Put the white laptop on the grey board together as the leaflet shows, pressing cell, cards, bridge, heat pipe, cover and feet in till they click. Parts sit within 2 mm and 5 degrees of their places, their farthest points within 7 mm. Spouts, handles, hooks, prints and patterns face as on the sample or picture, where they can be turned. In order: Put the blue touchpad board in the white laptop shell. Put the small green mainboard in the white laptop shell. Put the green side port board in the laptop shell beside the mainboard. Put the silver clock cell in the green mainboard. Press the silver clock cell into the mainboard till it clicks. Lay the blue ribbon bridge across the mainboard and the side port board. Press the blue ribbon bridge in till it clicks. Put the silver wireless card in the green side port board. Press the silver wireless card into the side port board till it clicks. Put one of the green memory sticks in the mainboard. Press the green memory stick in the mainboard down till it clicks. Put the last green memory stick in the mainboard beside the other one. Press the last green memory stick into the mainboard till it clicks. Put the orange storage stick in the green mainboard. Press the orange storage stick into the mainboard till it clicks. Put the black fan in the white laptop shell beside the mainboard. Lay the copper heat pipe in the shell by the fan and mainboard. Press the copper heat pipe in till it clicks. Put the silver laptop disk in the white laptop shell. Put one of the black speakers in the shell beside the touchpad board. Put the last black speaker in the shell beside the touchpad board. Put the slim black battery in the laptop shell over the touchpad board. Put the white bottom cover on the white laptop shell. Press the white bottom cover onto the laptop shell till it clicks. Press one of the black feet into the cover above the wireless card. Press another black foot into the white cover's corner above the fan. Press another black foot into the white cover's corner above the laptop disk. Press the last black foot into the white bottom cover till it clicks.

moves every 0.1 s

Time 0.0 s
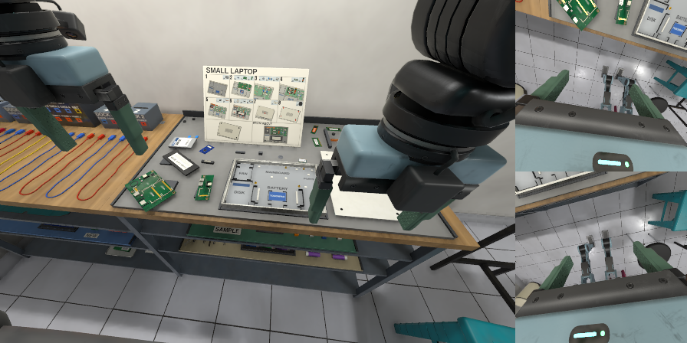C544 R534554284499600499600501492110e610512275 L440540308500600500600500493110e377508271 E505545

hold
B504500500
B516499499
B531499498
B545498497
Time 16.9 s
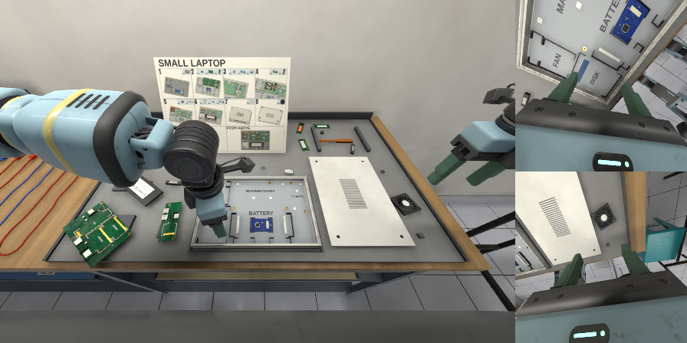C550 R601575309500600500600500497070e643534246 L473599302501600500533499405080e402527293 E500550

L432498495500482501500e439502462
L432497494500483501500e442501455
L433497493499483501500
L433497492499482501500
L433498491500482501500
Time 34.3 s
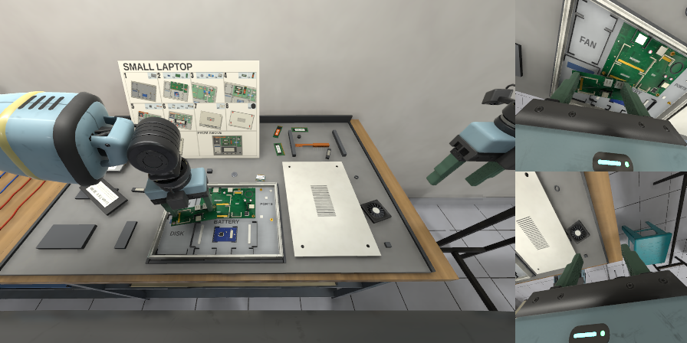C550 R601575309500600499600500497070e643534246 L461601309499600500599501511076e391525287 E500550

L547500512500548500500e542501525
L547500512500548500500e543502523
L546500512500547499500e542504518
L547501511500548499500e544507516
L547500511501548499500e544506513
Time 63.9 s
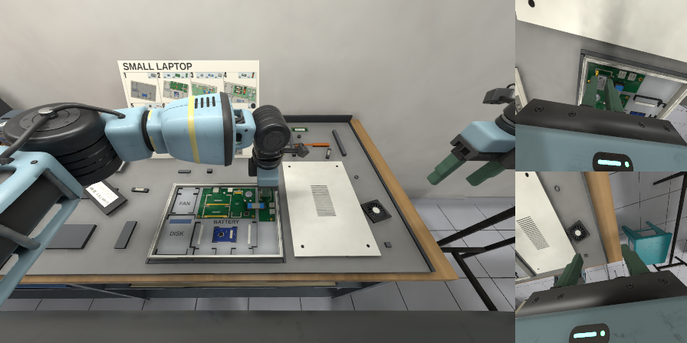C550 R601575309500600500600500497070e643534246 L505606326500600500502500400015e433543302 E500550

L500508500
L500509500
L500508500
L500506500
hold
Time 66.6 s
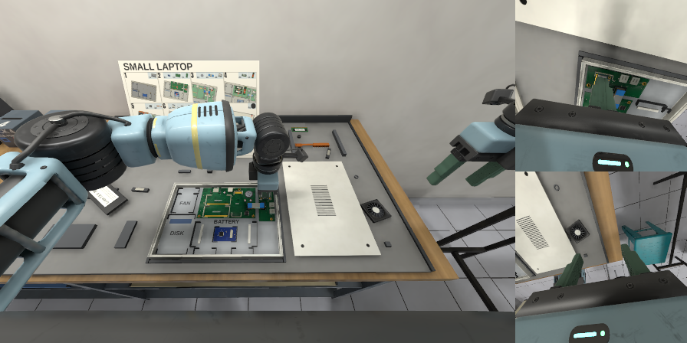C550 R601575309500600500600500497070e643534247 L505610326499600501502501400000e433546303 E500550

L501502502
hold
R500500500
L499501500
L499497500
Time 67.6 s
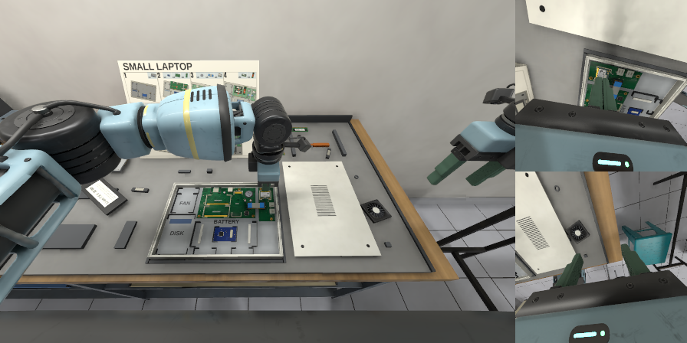C550 R601575309500600500600500497070e643534246 L505602326500600501502501400000e432542302 E500550

hold
L500499501
hold
L500500500
B500500502
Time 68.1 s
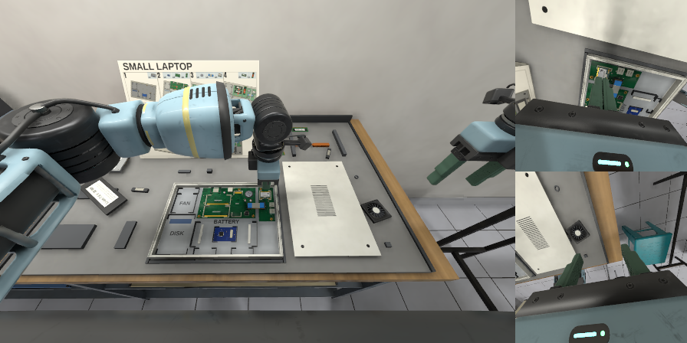C550 R601575309500600500600500497070e643534246 L505601327500600501502501400000e432541302 E500550

B500500509
B500500520
B500500532
B500501543
B500501553
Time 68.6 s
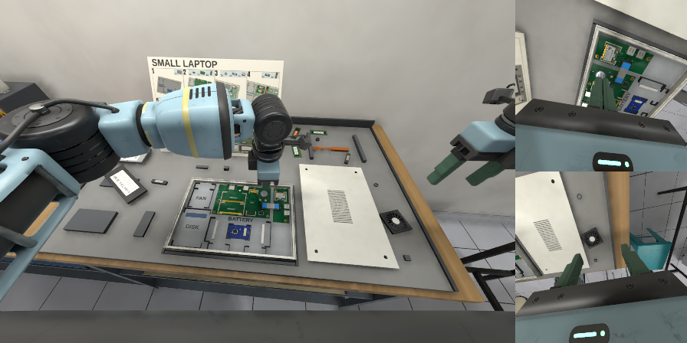C550 R601575309500600500600500497070e643534244 L505601327500600501502501400000e434541304 E500550

B500500561
B501500568
B501501573
B500501576
B500501578
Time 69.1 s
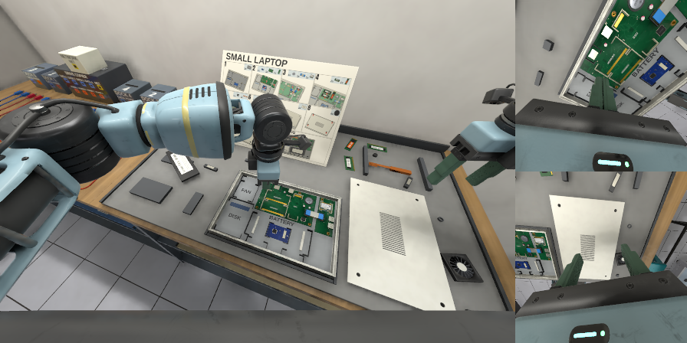C550 R601575309500600499600500497070e644534242 L505601326500600501502501400000e435541304 E500550

B500500577
B500500575
B500500570
B501501564
B501501557
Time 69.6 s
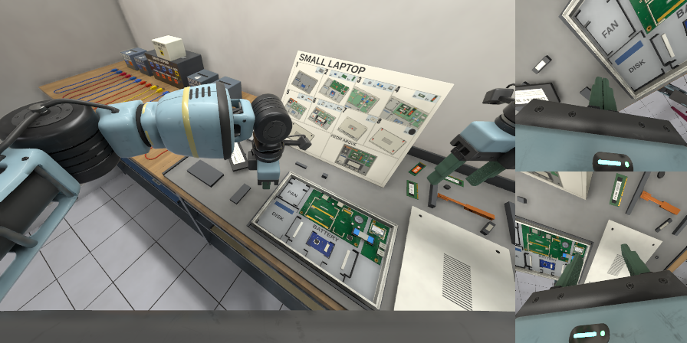C550 R601575309500600499600500497070e644534243 L505601327500600501502501400000e435541304 E500550

B500500548
B500500538
B500500527
B500500515
hold
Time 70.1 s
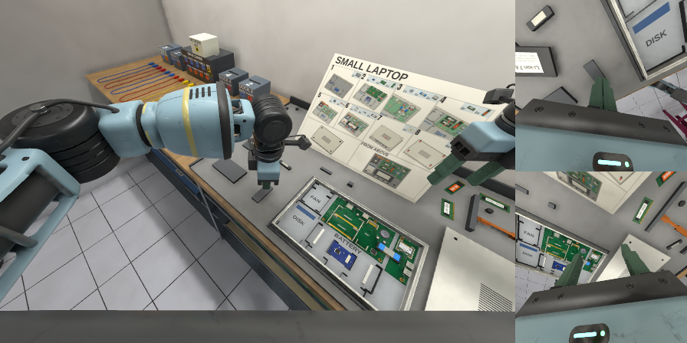C550 R601575309500600499600500497070e643534246 L505601326500600501502501400000e433541302 E500550

hold
hold
hold
hold
R502501500500501500469 L497500499
R507503499500502500500 L492499498
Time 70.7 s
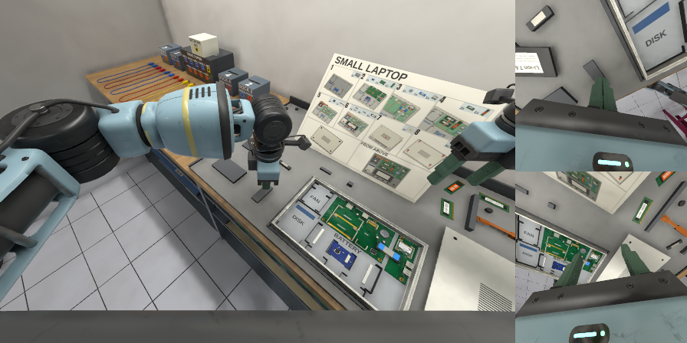C550 R601575309500600500600500497066e643534246 L505601326500600501502501400000e432541302 E500550

R517509497500505500500 L478497496
R527515495500509500500 L464495494
R538522496500514500500 L451493491499500500500
R545528499500518500500 L443492489e447493486
R546534504500521500500 L440492489e445492481
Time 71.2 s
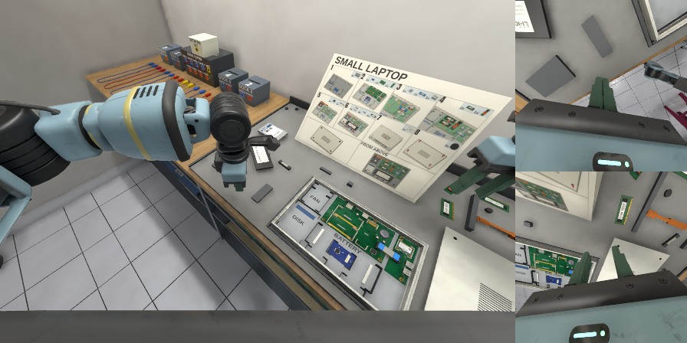C550 R618584308500600499597500476039e645538237 L484598322500600501502501400000e411540298 E500550

R542536509501522500500 L444492489e449494478
R534535513501520500500 L456494492499500501500
R525532515501517500500 L469496495
R514526513500511500500 L484498497
R506519508500506500500 L494499499
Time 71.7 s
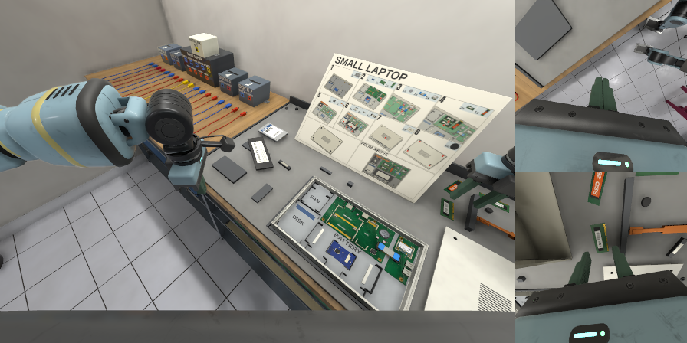C550 R634602314499600500584501446039e645540238 L463595318500600500502500400000e392538289 E500550

R501511504
R500505501
hold
hold
R500500500
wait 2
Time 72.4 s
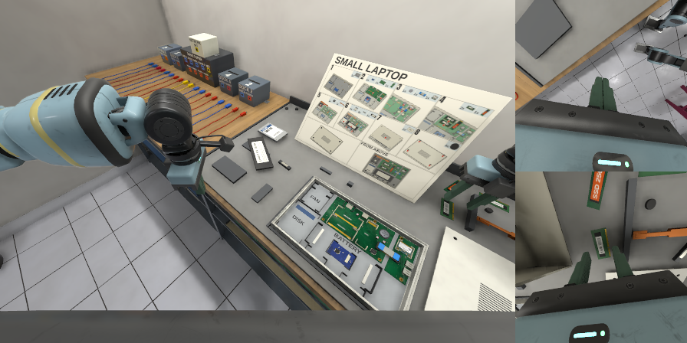C550 R634605315499600500583501444039e645541239 L463595318499600500502500400000e392538289 E500550

R501501500500501500500
R501504500
R501509500500502499500
R501514500
R500518500500501500500
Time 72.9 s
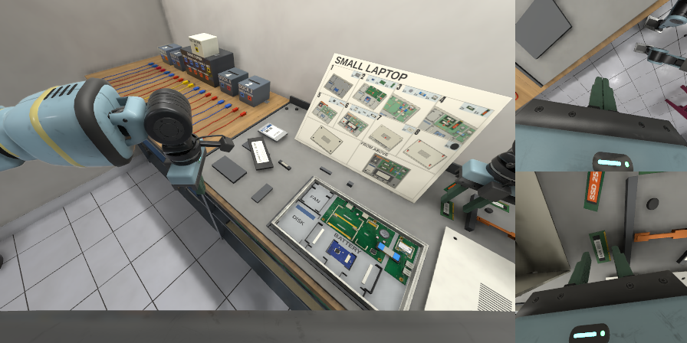C550 R635610315500600500582500442039e645542239 L463595318499600500502500400000e392538289 E500550

R500518500
R500513501
R500507501
R500503500
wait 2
R500501500500500500488
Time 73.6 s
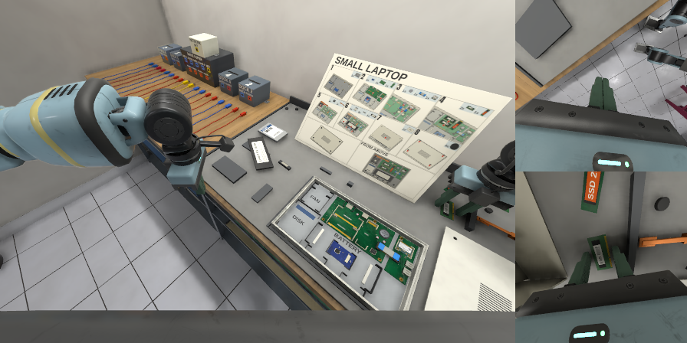C550 R635614315500600500581500442039e645543240 L463595318499600500502500400000e392538289 E500550

hold
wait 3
R500501500500500500496
hold
hold
R500492500
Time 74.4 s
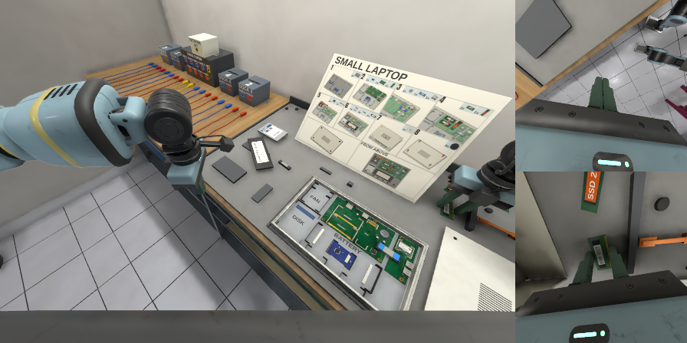C550 R635614315500600500582500442029e645543240 L463595318499600500502500400000e392538289 E500550

R499483499
R497473498500502500500
R492471496500504500500
R482481492500510500500
R470494487499517500500
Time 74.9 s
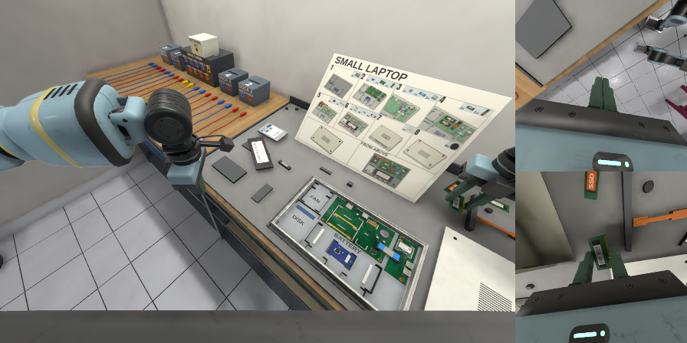C550 R629603313500600500574500433029e645541237 L463595318499600500502500400000e392538289 E500550

R458499483499524500500
R450500480500529500500
R446501481500531500500e500497504
R445500483500533501500
R444500486500534501500
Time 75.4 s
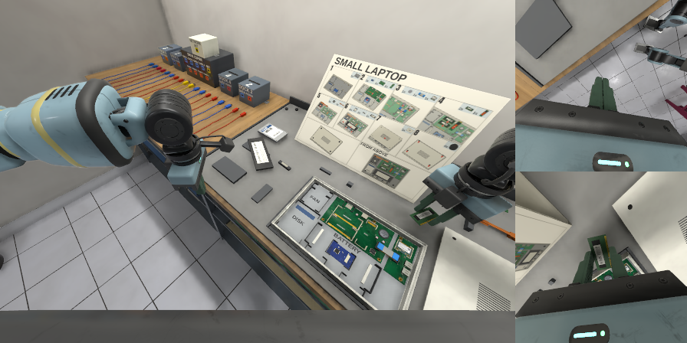C550 R604603304500600500534500406029e645541238 L463595318499600500502500400000e392538289 E500550

R443501488500535500500
R444500491500535500500e490500533
R444500493500536500500e486499539
R445500497500536500500e481500544
R445500499500536500500e477501546
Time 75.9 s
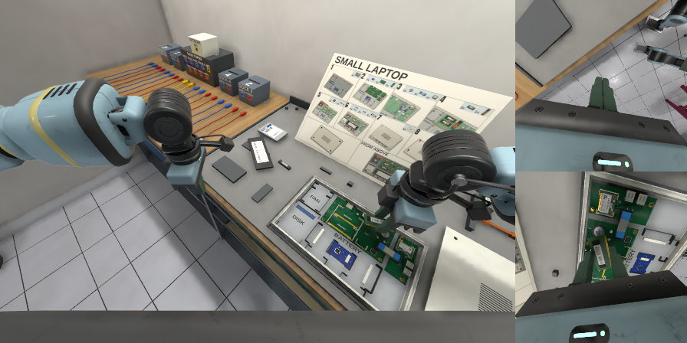C550 R570602298501600499463500407029e638540257 L463595318499600500502500400000e392538289 E500550

R452502502500532501500e475502541
R460505503500527501500
R473509503501519500500
R486511502501511500500
R495509501
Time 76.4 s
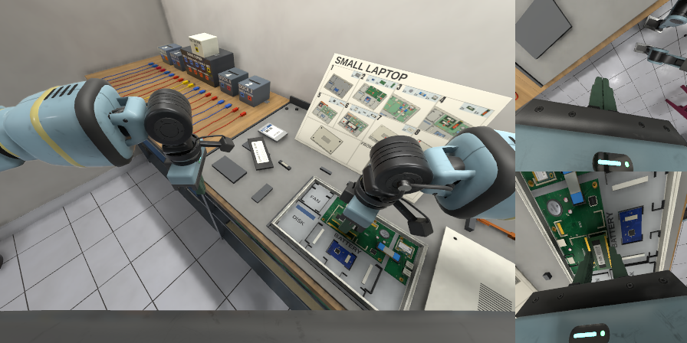C550 R555606299500600499433500426029e627543273 L463595318499600500502500400000e392538289 E500550

R499505501
hold
hold
hold
R500501500
R500502501
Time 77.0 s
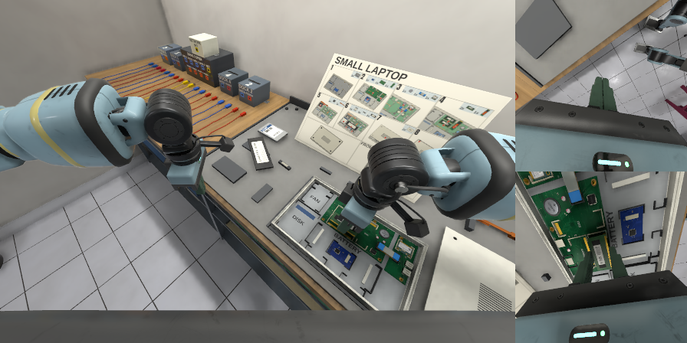C550 R555608299500600499432500426029e627544274 L463595318499600500502500400000e392538289 E500550

R499504501
R499506501
R500508501
R500509501
R500508500
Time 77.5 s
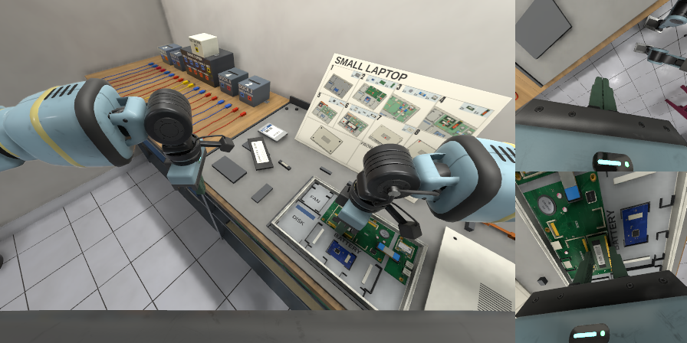C550 R554612300500600499432499426029e627546274 L463595318499600500502500400000e392538289 E500550

R500506500
hold
hold
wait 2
R500501500500500500510
R500501500500500500503
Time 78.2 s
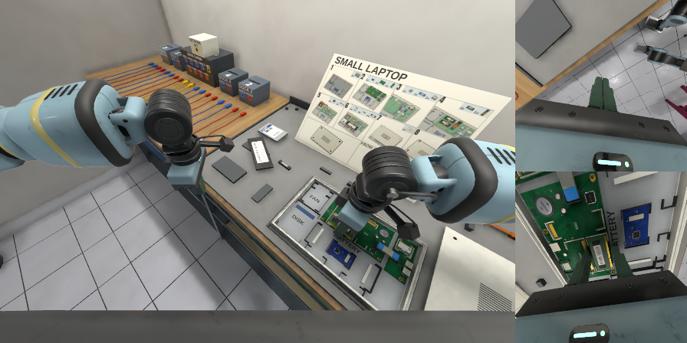C550 R554612300500600499432499426038e627546274 L463595318499600500502500400000e392538289 E500550

R500500500
R500497500
R500495500
R500494501
R500495501500500500468
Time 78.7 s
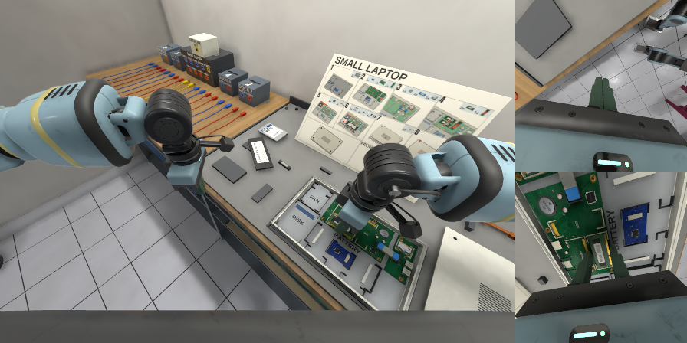C550 R554611300500600500432499426032e627546274 L463595318499600500502500400000e392538289 E500550

hold
R501500500
R501504500
R501508500
R500512500
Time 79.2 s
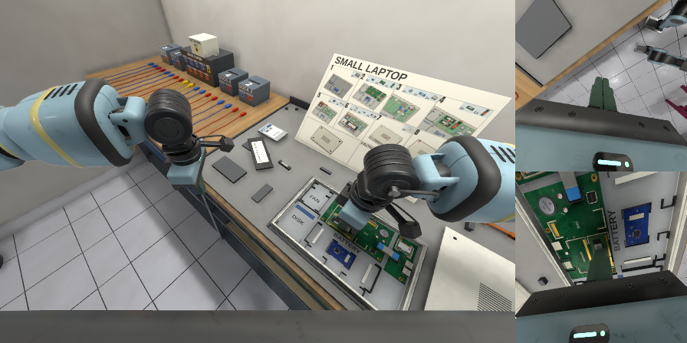C550 R555611300500600500432500426000e627546274 L463595318499600500502500400000e392538289 E500550

R500516500
R500518500
R500519500
hold
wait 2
E491500
